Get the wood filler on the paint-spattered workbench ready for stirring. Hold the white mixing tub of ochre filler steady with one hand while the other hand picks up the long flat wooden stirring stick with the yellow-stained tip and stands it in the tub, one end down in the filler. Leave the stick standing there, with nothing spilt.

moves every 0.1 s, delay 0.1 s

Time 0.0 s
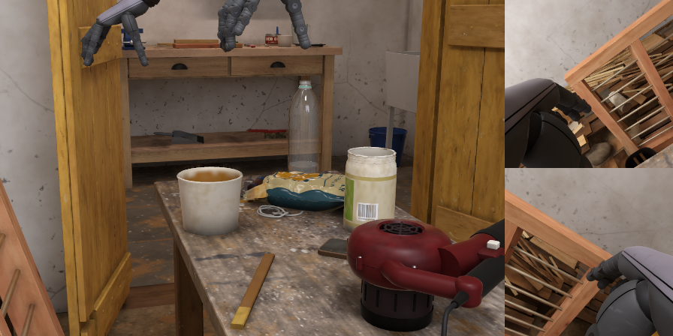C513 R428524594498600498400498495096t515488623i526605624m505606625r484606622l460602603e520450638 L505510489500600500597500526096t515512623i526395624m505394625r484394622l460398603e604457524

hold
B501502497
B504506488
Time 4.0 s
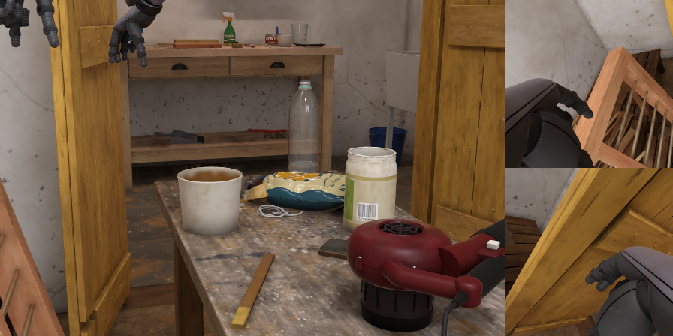C513 R424532660498599512423491563085t515497624i525596626m505597625r485597622l462596606e516449625 L410512526501600498582497443055t515503625i524410625m505457575r489460566l473463559e503456482

R509529503512494502500t500511500i499490500m500489500r501490500l502493503 L523513495498518498500i499509489
R508524498509493502500t500510500i499490500m500489500r501490500l502492502 L524513495498517498500t500496496i500509487
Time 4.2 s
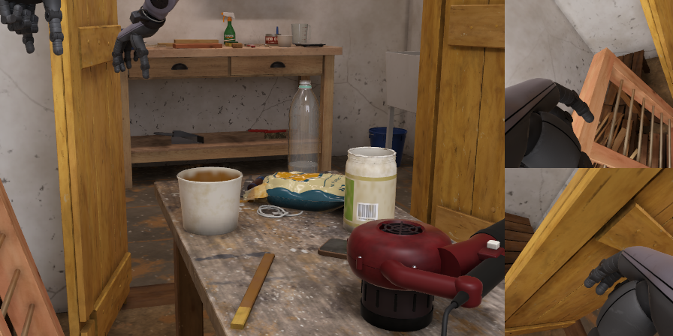C513 R425538661496598520421484559071t515504624i524589626m505590625r485590622l463592608e514447625 L415515524502600496574495433045t515497625i524417618m505457575r489460566l473463559e505455479

R509522496507492502500t500510500i499490500m500489500r501490500l502491501 L524513495498518498500t500494492i499509491
R508518495505492503500i500498500m500499500r500495500l501494500 L523513495498518497500t500492489i500504496
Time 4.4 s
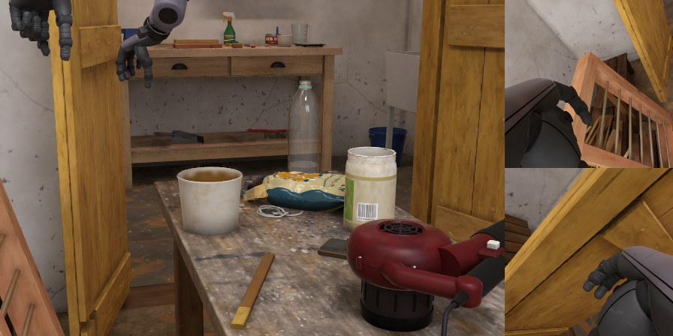C513 R427543660493597525418480554058t515510625i524583626m505583625r486584622l464585609e512446625 L420518523503600494564493424038t515493621i524423611m505457575r489460566l473463559e506454477

R509515494503493503500t500498500i500500499m500499500r500499500l501497500 L523514495498518497500t500491487i500503499
R510512495502494503500t500499500i500498500m500497500r500498500 L523514495499518497500t500491491
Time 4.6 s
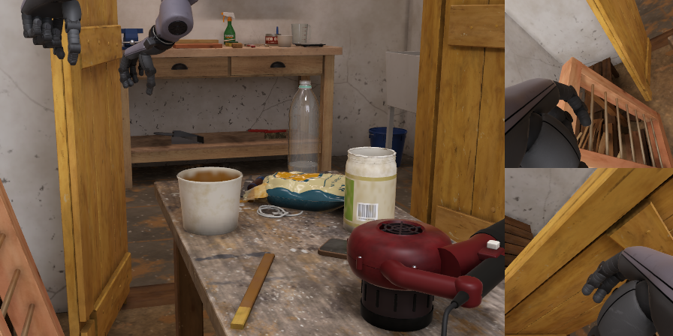C513 R429546659489596526416477548056t515512625i524583625m505583625r486582622l464583609e511445625 L425521522504600492554491416031t515487613i523425610m505457575r489460566l473463559e507453475

R511511498501494503500t500501500i500499500m500499500l501497500 L524514495499518497500t500497502i499506499m500500499r500500499
R510510498501494502500t501518498i499492500m500497499e502502497 L524513494499518497500t500503503i500501500m500500499r500499500
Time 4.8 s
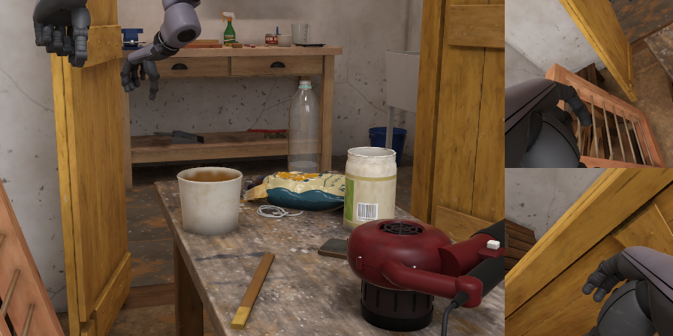C513 R430548659486595527414475545055t515511625i524581625m505581625r486581622l465582609e512446624 L429523522504599491545490411027t515483609i523426610m505457574r489460566l473463559e508452474

R510508500501495502500t500501500i500498500m500499500l500499500e504503497 L523513494499518497500t500499498m500499500
R509506499501496502500t500498500 L522513494499517497500t500498495m500500501
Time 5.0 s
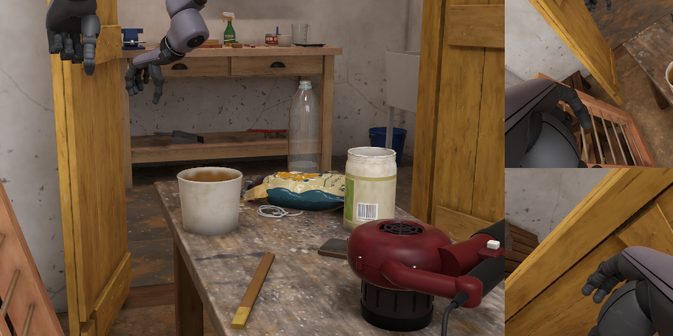C513 R433550658483595526413473541043t516520624i523577625m505580625r486580622l465580609e513447624 L435527520505599489529488405028t515485612i523428610m505456574r489460566l473463559e508452473

R510505501501497502500 L522514495499517496500
R511504502501497502500 L522514495499518496500t500498499
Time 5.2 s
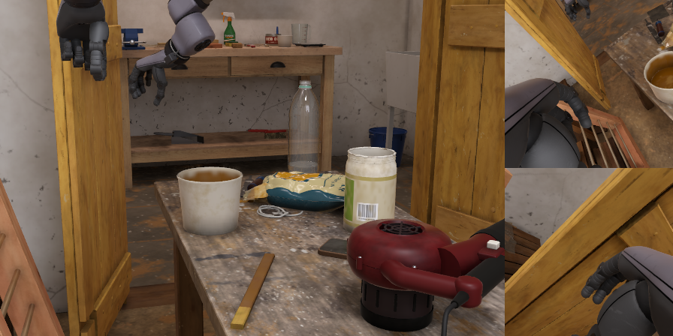C513 R434551658482595527412472539049t515515624i523578625m505580625r486580622l465581609e515449623 L438529519506599488520487403026t515482609i523427610m505456574r489459566l473463559e509452473

R510503502501496503500l500499500 L521513495499518497500
R510503501501496502500 L522513494499518497500
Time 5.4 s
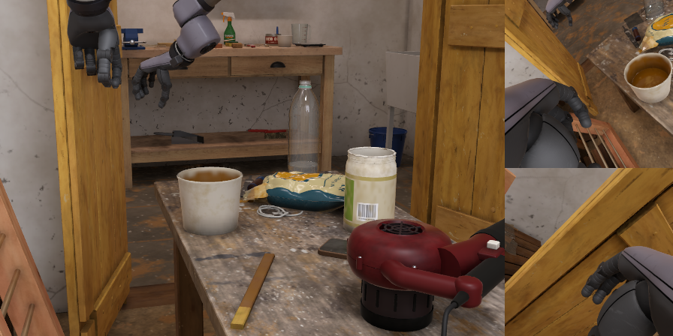C513 R437552659479594527412470536050t515514624i523579625m505580625r486580622l465580609e519451622 L444532517506599486503486401025t515481608i523427610m505456575r489459566l473463559e509452474

R509502500501496502500e510506493 L522513495499518497500
R505500499501497502500e505503491 L518510496499515497500
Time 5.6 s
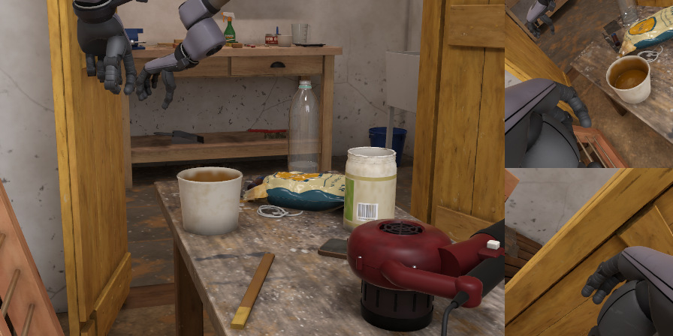C513 R439553659477594527411468533050t515514624i523579625m505580625r486580622l465580609e521452621 L449535516506599484490485402024t516481608i523427610m505456575r489459566l473463559e510453475

R502500498e499501493 L510506497499508498500
Re495498496 L503502499
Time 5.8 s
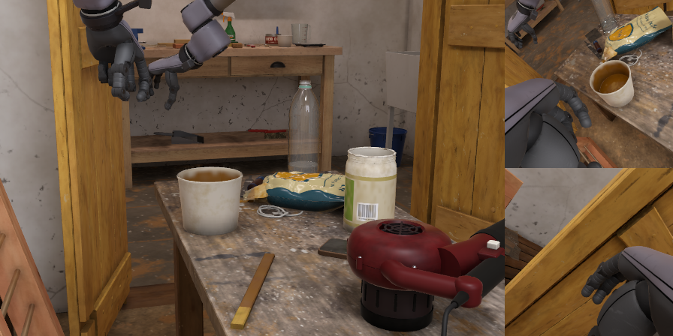C513 R439553658475593527411468532050t515514624i523579625m505580625r486580622l465580609e521452619 L452536516507598483483485403024t516481608i523427610m505456575r489459566l473463559e510453476

hold
Re493497498 L500500500500500500500
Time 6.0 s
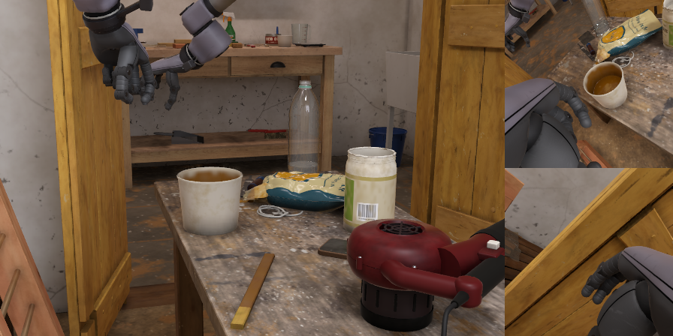C513 R439553658475593527411467532050t515514624i523579625m505580625r486580622l465580609e520452619 L452537516507598483482485403024t516481608i523427610m505456575r489459566l473463559e510453476

L500500500
Re492496499
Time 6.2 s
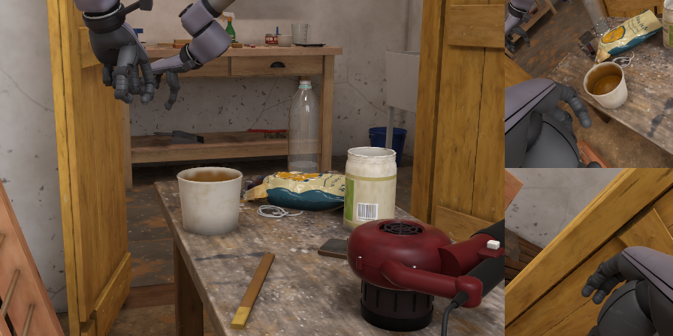C513 R439553658475593527411467532050t515514624i523579625m505580625r486580622l465580609e519451619 L452537516507598483482485403024t516481608i523427610m505456575r489459566l473463559e510453476

R504501500501499500500e496498497 L504502499500503500500
R509501497502495502500e502502494 L512507497499510499500
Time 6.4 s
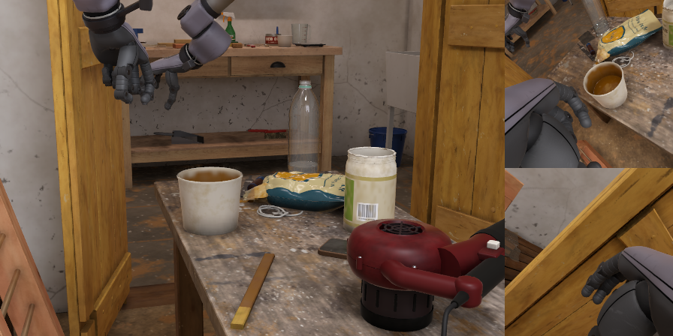C513 R439553658475593527411467531050t515514624i523579625m505580625r486580622l465580609e518451618 L452537515506598483481485403024t516481608i523427610m505456575r489459566l473463559e510453476

R513502493503492503500e507505493 L519511496499515498500
R514503487503491503500e512507492 L522513496499518497500
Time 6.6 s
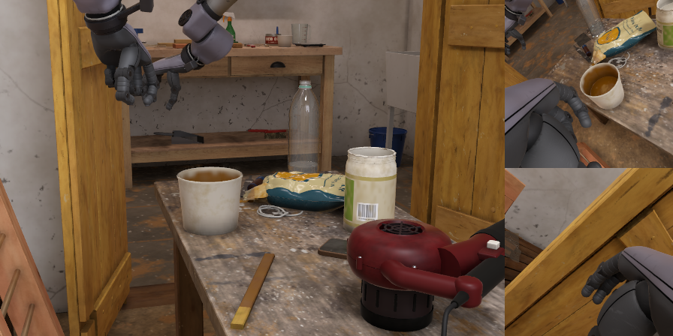C513 R441553658473592527410466527050t515514624i523579625m505580625r486580622l465580609e519452617 L455539515506598482473484405024t516481608i523427610m505456575r489459566l473463559e511454478

R513502485503490503500 L521513495499518498500
R514503481502489502500 L522513495499518498500
